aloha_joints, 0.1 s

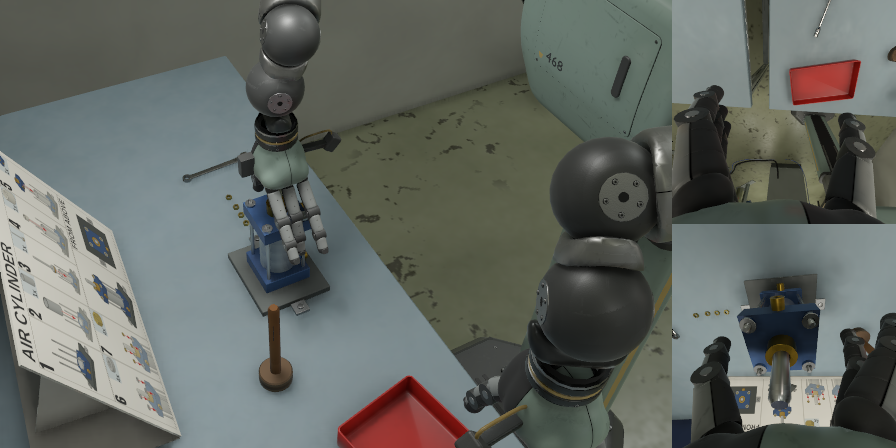R joints 115 29 -125 106 -63 15 74, 517 -162 145, 0 0 -100, 0 100 0, 126, tips 0 -74 145, 23 101 130, 0 74 147, -23 102 130. L joints -33 139 32 90 -77 39 -148, 537 401 340, 0 0 -100, 0 -100 0, 126, tips 0 76 145, 23 -74 147, 0 -74 147, -23 -74 147. Torso joints 815. Base. Camera 866 606 996, -35 -60 -72, -88 47 4
[-0.576, 2.421, 0.563, 1.579, -1.348, 0.679, -2.576, 1.00, 0.000, 0.076, 0.145, 0.023, -0.074, 0.147, 0.000, -0.074, 0.147, -0.023, -0.074, 0.147, 2.012, 0.505, -2.178, 1.856, -1.097, 0.262, 1.299, 1.00, 0.000, -0.074, 0.145, 0.023, 0.101, 0.130, 0.000, 0.074, 0.147, -0.023, 0.102, 0.130, 0.815, 0.000, 0.000, 0.000]

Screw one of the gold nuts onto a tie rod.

[-0.575, 2.420, 0.563, 1.580, -1.348, 0.679, -2.575, 1.00, 0.000, 0.076, 0.145, 0.023, -0.074, 0.147, 0.000, -0.074, 0.147, -0.023, -0.074, 0.147, 2.044, 0.512, -2.160, 1.864, -1.123, 0.293, 1.300, 0.94, 0.000, -0.066, 0.145, 0.023, 0.102, 0.129, 0.000, 0.068, 0.147, -0.023, 0.103, 0.129, 0.815, 0.000, 0.000, 0.000]
